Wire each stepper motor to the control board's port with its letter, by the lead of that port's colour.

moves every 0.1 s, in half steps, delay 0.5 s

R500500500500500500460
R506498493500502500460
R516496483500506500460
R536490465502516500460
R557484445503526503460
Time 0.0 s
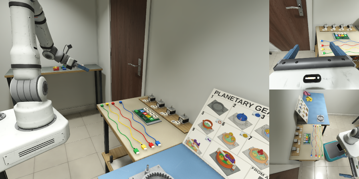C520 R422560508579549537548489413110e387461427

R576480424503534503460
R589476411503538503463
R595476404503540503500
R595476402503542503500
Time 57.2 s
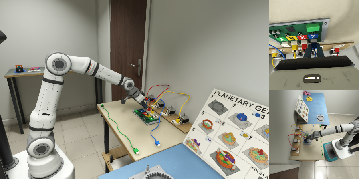C520 R523613481555578529452501588020e417533421

R474454478493494503500
R463434461478482507500
R464426441461470512500
R470428422448462515500
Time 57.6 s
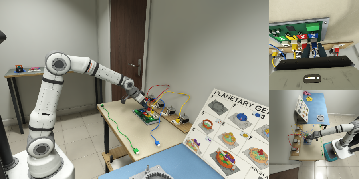C520 R523613480555578529452501588028e417532421

R475444407443458518500
R476462393441458518500
R478480383439458517500
R477492378439456517500
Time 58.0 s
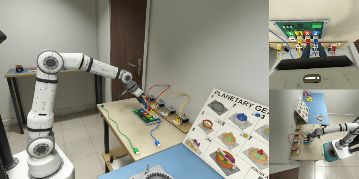C520 R517602474550583525444509583028e410530417

R479496379439456517500
R478496376439458517500
R480502377439458517500
R482506377439458517500
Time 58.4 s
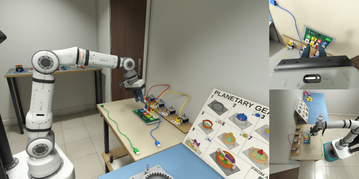C520 R512591454535594501421530554028e408530414

R482518384439458517500
R485534390439458517500
R487544407443460516500
R491550428452466514500
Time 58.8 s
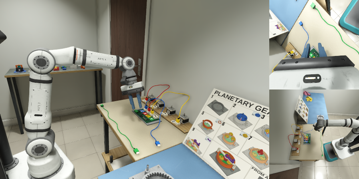C520 R507590428528591469406533512028e406529412

R494544452463474510500
R496532471476482507500
R497518485487490503500
hold
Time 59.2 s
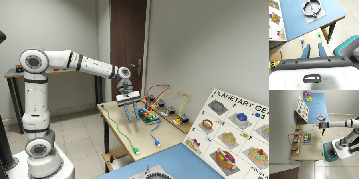C520 R503595404531575442406517471028e401528409

hold
hold
R506510489
R513520476
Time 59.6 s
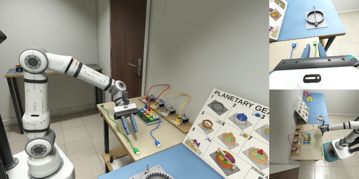C520 R502604395537562431411501453028e400528409

R520534465500502502500
R521542460
R517548467
R510546482
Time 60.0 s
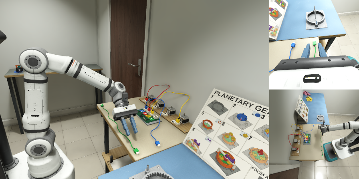C520 R502604394538561431412501453028e400528409

R504536493
R500524498
R500512500500502500500
R502506500
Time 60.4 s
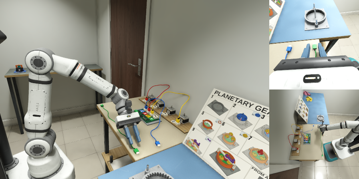C520 R506612387536562430411500454028e406529409

R500502500
hold
hold
R500502500500500500472
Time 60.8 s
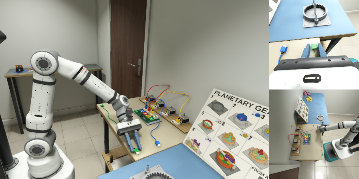C520 R507619385536562430411500454028e411530410

hold
hold
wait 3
R500492500
R500474500
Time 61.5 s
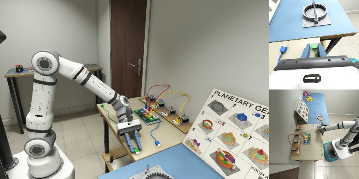C520 R507619385536561430411500454027e412530410

R503448507513508497500
R504430521533524491500
R506420536550536484500
R511420552557540484500
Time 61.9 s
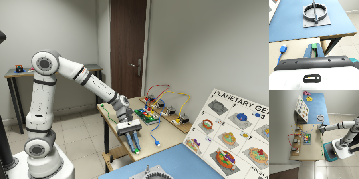C520 R507619385536561430411500454017e412530410

R516428567559542482500
R521442582559544482500
R525458593559544482500
R530476605559542482500
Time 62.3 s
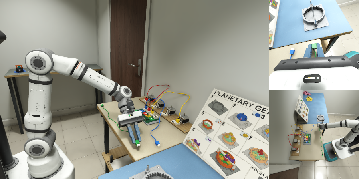C520 R507607388531570436407511466017e407529409

R532490609559542482500
R532500609559542482500
R534506610561542483500
R535508610561544483500
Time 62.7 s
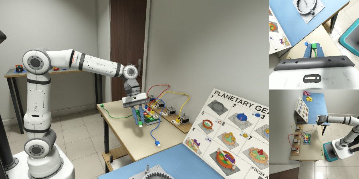C520 R511593403527589463405531505017e405529408

R535518604559544482500
R536534598560544480500
R538552580555538483500
R537568555544530487500
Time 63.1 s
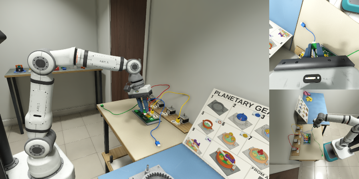C520 R518591426532594494418531547017e408530410

R536570532529522490500
R532558521
R526540514
R520522511
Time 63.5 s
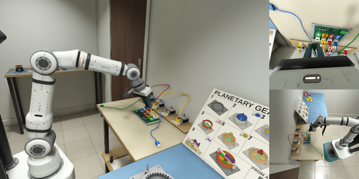C520 R526595448548585522441513580017e410530411

R514510509
R509504506
R505502503
hold
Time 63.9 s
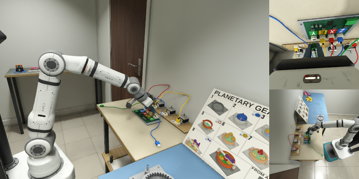C520 R533608455555578529452501588017e416531413

hold
hold
R498504500
R498510500
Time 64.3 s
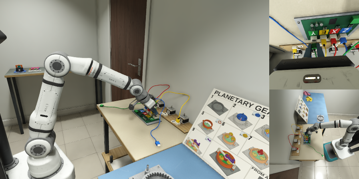C520 R536610457555578529452501588017e420533415

R498512500
R500512500
R498514500
R498518500
R500524500
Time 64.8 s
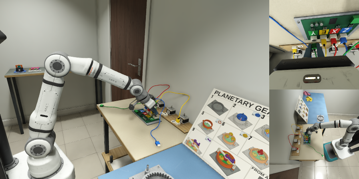C520 R536610457555578529452501588017e421533415

R500526500
R500532500
R500536500
hold
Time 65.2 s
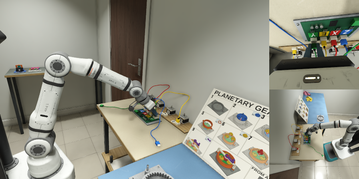C520 R536612457556577530452501588017e421533415

hold
R500518500
R500506500
R500500500
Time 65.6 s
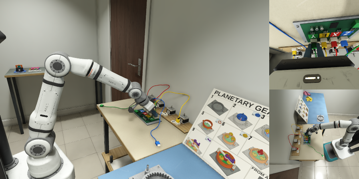C520 R536614457557576530452501588017e421533415

R500496500
hold
hold
R498496500500500500511
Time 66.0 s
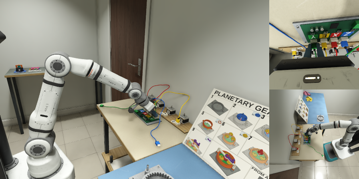C520 R536614457557576530452501588017e421533415

hold
hold
hold
hold
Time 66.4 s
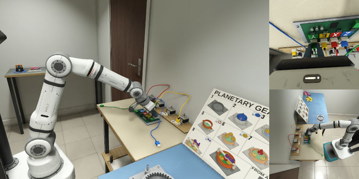C520 R536614457555578529452501588017e422533415

hold
R495492497
R487478493
R469456491500502508500
R446432494499508524500
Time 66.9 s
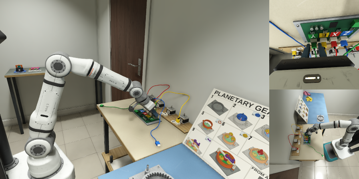C520 R536613457555578529452501588028e421533415

R427420509495516542500
R410424528492520556500
R398444543490524563500
R386464555490524567500
